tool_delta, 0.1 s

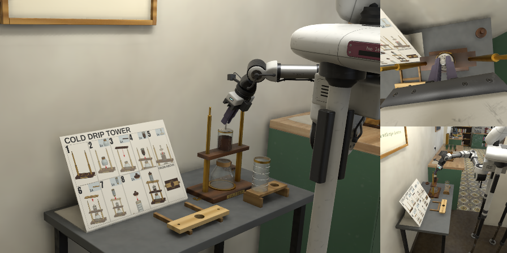R 152 403 1723, -38 87 32, 64 0 77, 13. Base. Camera 679, 1 24 97, 100 -5 0

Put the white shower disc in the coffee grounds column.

R495500510500500500487 B500500500
